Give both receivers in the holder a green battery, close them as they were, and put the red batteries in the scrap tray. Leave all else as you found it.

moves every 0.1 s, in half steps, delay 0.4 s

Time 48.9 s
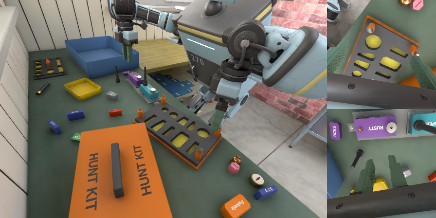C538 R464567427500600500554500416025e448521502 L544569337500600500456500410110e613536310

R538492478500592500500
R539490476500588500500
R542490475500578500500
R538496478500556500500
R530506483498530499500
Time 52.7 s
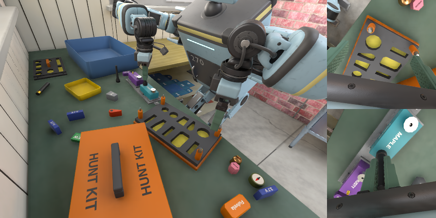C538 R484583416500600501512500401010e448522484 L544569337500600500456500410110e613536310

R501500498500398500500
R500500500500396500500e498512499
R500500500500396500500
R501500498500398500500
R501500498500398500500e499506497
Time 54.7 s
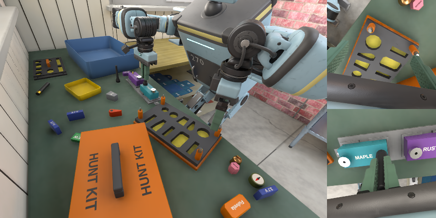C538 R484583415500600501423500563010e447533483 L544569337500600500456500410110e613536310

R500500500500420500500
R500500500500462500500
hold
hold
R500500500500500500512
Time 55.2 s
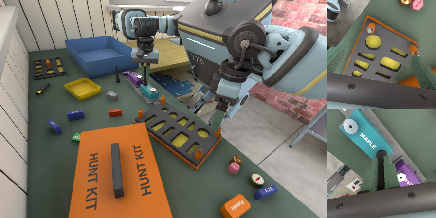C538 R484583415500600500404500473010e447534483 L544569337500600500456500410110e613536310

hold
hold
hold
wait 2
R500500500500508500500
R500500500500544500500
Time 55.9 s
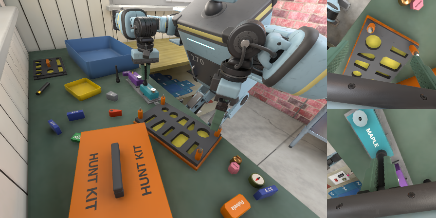C538 R484583415500600501407500464018e447534483 L544569337500600500456500410110e613536310

R500500500500582500500
R500500500500600500500e500494500
R500500500500602500500
R500500500500602500500
R498498499499602502500e501486503
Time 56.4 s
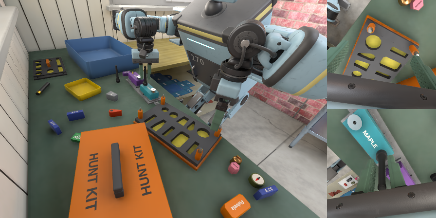C538 R484583416500600501400500496022e447534483 L544569337500600500456500410110e613536310

R500500500499602502500
R500500500500602500500
R500502500500602500500e500490500
R500500500500602500500
R502498501500602500500
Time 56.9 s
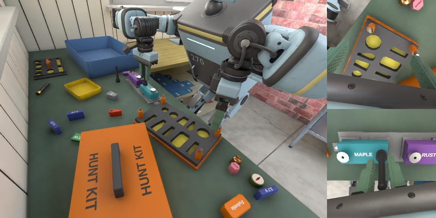C538 R483583415500600500441500581022e447532483 L544569337500600500456500410110e613535310

R500498500500604500500
R500500500500604500500e501486503
R500500500500602500500
R500500500500602500500
R500502500500602500500e500492500
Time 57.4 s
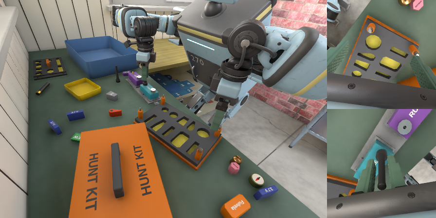C538 R484583416500600501534499594022e447530483 L544569337500600500456500410110e613536310

R500500500499602502500
R500500500499602502500
R500498500500602500500e503488499
R500500500500602500500
R500500500500602500500e501488503
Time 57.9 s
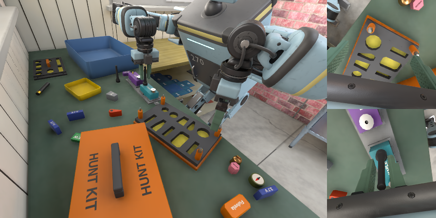C538 R484583416500600501597500524022e448527483 L544569337500600500456500410110e613536310

R500500500500602500500
R500500500500602500500e501488503
R500502500500602500500
R500500500499602502500e503482503
R500500500499604502500
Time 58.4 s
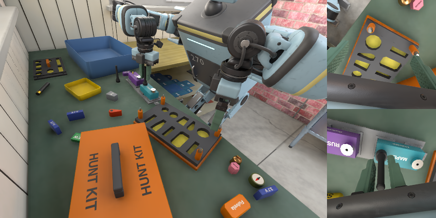C538 R484583416500600501575500433022e448524483 L544569337500600500456500410110e613536310

R500498500500604500500
R500498500498602499500
R499500502500602500500e503484503
R499500502500594500500
R501500498499558502500
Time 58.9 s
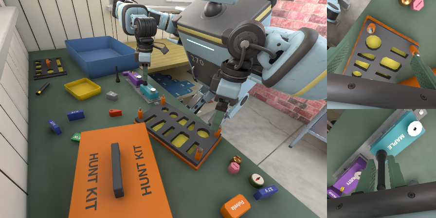C538 R484583416500600501486501401022e449521483 L544569337500600500456500410110e613536310

R500502500500520500500
R500500500500504500500
hold
hold
R500500500500498500478
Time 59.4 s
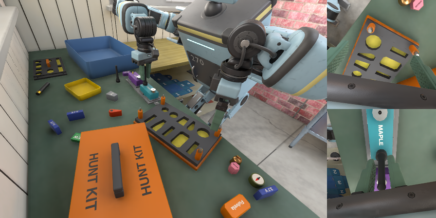C538 R484583416500600501429501430022e449518484 L544569337500600500456500410110e613536310

hold
hold
hold
R500500500500494500500
R500500500500456500500
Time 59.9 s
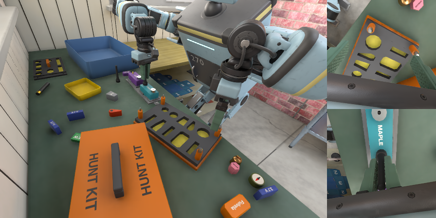C538 R484583416500600501429500430011e449518484 L544569337500600500456500410110e613536310

R500500500500418500500e497508501
R500500500500402500500
R500500500500398500500
R500500500500396500500e498510499
R500500500501396498500
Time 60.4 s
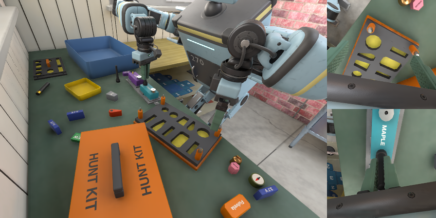C538 R484583416500600500455500411010e449519484 L544569337500600500456500410110e613536310

R500500500501398498500
R500500500500398500500
R500500500500398500500e498510499
R500500500502398501500
R500500500502396501500
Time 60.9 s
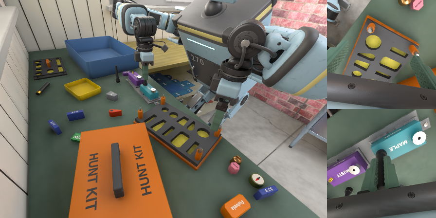C538 R484583416501600500549500413010e448523484 L544569337500600500456500410110e613536310

R500500500500396500500e498510499
R500502500500398500500
R500500500502398501500
R500500500502398501500e499506497
R500500500502398501500
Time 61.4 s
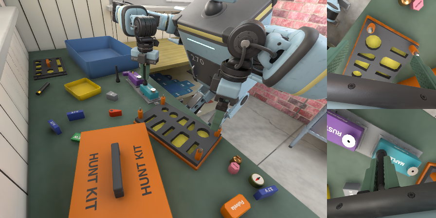C538 R484583416500600500600500492010e448526484 L544569337500600500456500410110e613536310

R500502500502396501500
R500502500500396500500e501504498
R500502500500398500500 Le503500499
R500502500502398501500
R500500500502398501500e499508497
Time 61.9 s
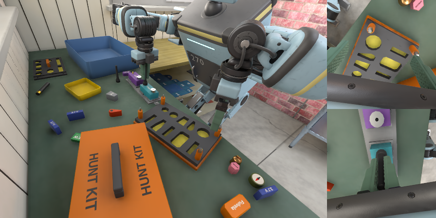C538 R484582416500600501562499578010e447529483 L544569337500600500456500410110e613536310

R498500499502396501500
R499500502500396500500
R499500502500398500500e500504500
R500500500500398500500
R500500500500398500500
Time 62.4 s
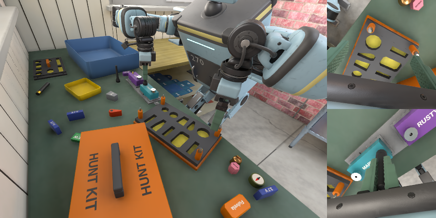C538 R484582416501600501470499595010e447531483 L544569337500600500456500410110e613536310

R500500500500398500500e500504500
R500500500500396500500 Le498506499
R500500500500396500500
R500500500500404500500e500504500
R500500500500442500500
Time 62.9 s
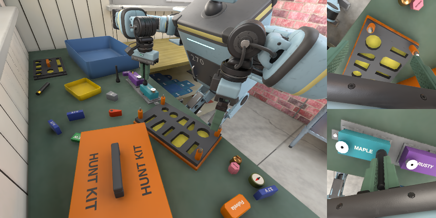C538 R483583416500600501404500528010e447533483 L544569337500600500456500410110e613535310

R500500500500480500500
hold
hold
R500500500500500500512
hold
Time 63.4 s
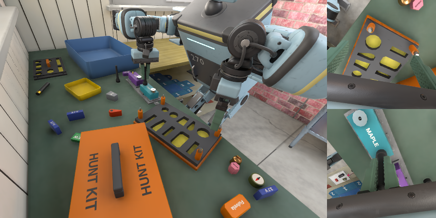C538 R483583416500600501407500464010e447534483 L544569337500600500456500410110e613536310

hold
hold
R500500500500508500500
R500500500500544500500
R500500500500582500500
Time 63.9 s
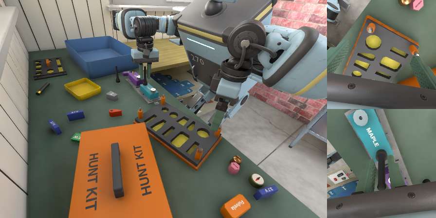C538 R483583416500600501407500463022e447535483 L544569337500600500456500410110e613536310

R500500500500598500500e499494502
R500500500499602502500
R500500500499602502500e500492500
R500500500500602500500
R500500500500602500500e502488501
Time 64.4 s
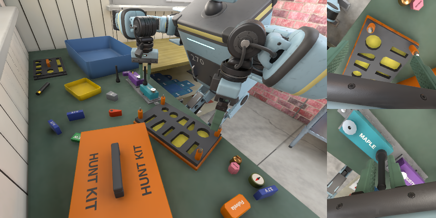C538 R483583416501600501401500514022e447534483 L544569337500600500456500410110e613536310

R500500500500602500500
R500502500500602500500
R500504500500604500500e500494500
R498498499499602502500
R500498500500602500500
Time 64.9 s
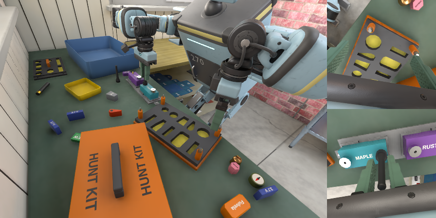C538 R484582416500600500456500590022e447531483 L544569337500600500456500410110e613535310

R500498500500602500500e501484503
R500500500500602500500
R500500500500602500500
R500502500500602500500
R500500500500602500500e500488500
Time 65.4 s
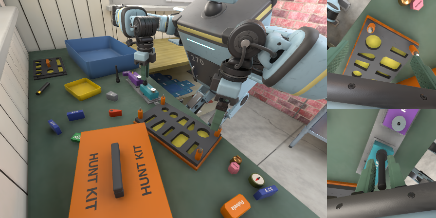C538 R483583416500600501550499587022e447529483 L544569337500600500456500410110e613536310

R500500500500602500500
R500500500499602502500
R500500500499602502500e502488501
R500500500500602500500
R502500501500602500500e502488501
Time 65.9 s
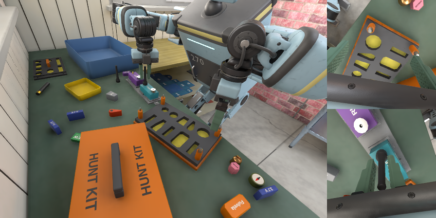C538 R483583416500600501600500507022e448527483 L544569337500600500456500410110e613536310

R500500500500602500500
R500500500500604500500e504482502
R500500500498604499500
R500498500500602500500
R500498500500602500500
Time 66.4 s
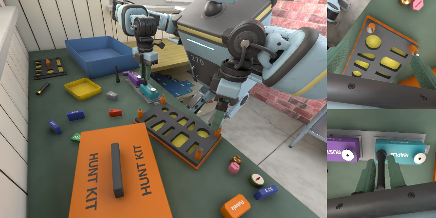C538 R483583416500600501562501421022e448524483 L544569337500600500456500410110e613536310

R500500500499602502500e503486499
R500500500499602502500
R500502500500594500500e504482500
R500502500500558500500
R500498500500520500500
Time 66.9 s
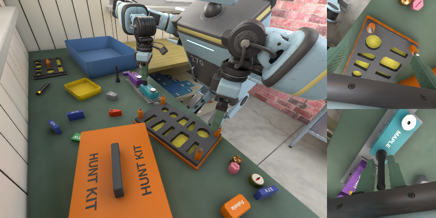C538 R483582416500600501469501405022e449520484 L544569337500600500456500410110e613536310

R500500500
hold
R500500500500500500478
hold
hold
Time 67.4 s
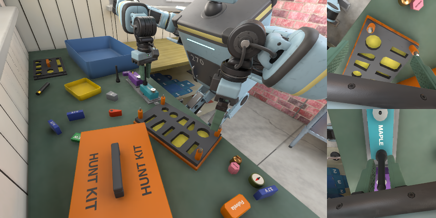C538 R483583416500600501430501428022e450518484 L544569337500600500456500410110e613536310

hold
R500500500500492500500
R500500500500456500500
R500500500500418500500
R500500500500402500500
R500500500501398498500e497510501
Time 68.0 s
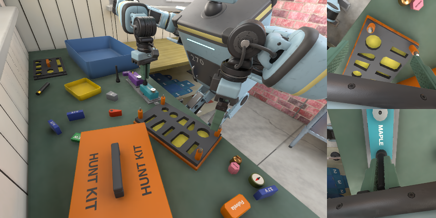C538 R483583416500600501431501428011e449518484 L544569337500600500456500410110e613536310

R500500500501398498500
R500500500500398500500
R500500500500398500500
R500500500500398500500e499510497
R500500500500398500500
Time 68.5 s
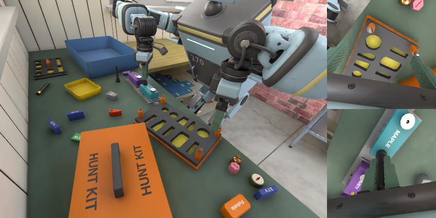C538 R483583416500600501504501400011e449522484 L544569337500600500456500410110e613536310

R500500500500398500500
R500500500500398500500e499510497
R500500500502398501500
R500500500502398501500
R500500500502398501500e498506499
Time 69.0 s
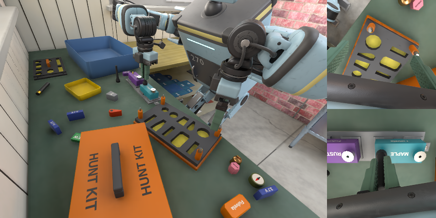C538 R483583416500600500585500447011e448526484 L544569337500600500456500410110e613536310

R500500500502398501500
R500500500502398501500
R500502500500398500500e499510497
R500502500500398500500 Le500500500
R500500500502396501500
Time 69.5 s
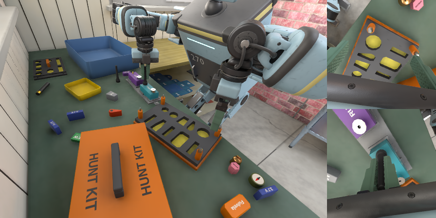C538 R484582416500600500592500540011e447528483 L544569337500600500456500410110e613536310

R500500500502396501500
R500502500500398500500
R500500500500398500500e500504500
R500500500500398500500 Le500500500
R500502500500398500500
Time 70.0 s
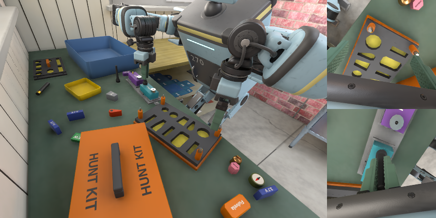C538 R484582416500600501518499598011e447530483 L544569337500600500456500410110e613536310

R500502500500398500500e498512499
R500500500500398500500
R500500500501398498500e500504500
R500500500500398500500
R500500500500398500500
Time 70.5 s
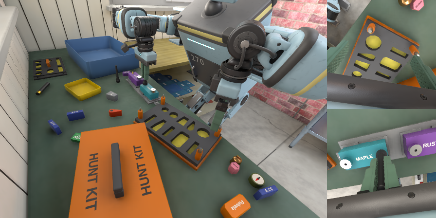C538 R484583416500600501429500570011e447533483 L544569337500600500456500410110e613536310

R500500500500406500500
R500500500500442500500e500502500
R500500500500480500500
hold
hold
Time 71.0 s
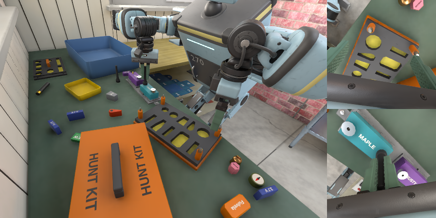C538 R484583416500600501402500481011e447535483 L544569337500600500456500410110e613536310

R500500500500500500512
hold
hold
hold
R500500500500524500500
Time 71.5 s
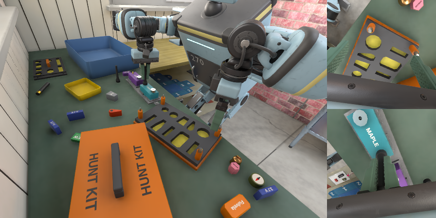C538 R483583416500600500407500465013e447535483 L544569337500600500456500410110e613536310

R500500500500564500500
R500498500500592500500e500492500
R500498500500602500500
R500500500500602500500e501486503
R500500500500602500500
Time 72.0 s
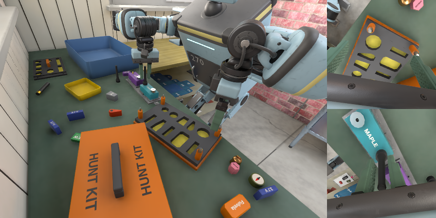C538 R483583416500600500401500487023e447535483 L544569337500600500456500410110e613536310

R500500500500602500500
R500502500500602500500
R498500499499604502500e500492500
R500500500499604502500
R502500501500602500500e502486501
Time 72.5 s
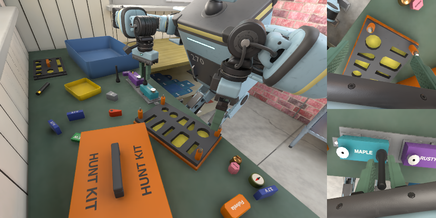C538 R484582416501600501433500574023e447532483 L544569337500600500456500410110e613535310

R500498500500602500500 Le500498500
R500500500500602500500
R500502500500602500500e500494500
R500498500500602500500
R499500502500602500500e501484503
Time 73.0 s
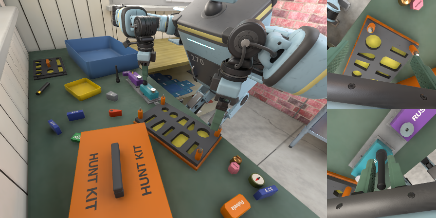C538 R483582416500600500524500597023e447530483 L544569337500600500456500410110e613535310

R500498500500602500500
R500500500500602500500
R500502500500602500500
R500500500500604500500e502488501
R500500500500604500500
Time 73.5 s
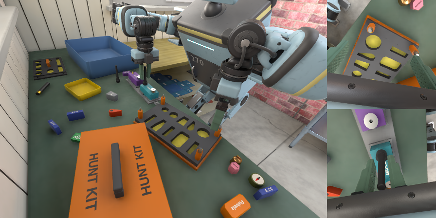C538 R483582416500600501594500534023e448527483 L544569337500600500456500410110e613536310

R500500500500602500500e503488499
R500500500500602500500
R500500500499602502500e504482502
R500500500499602502500
R500498500500602500500
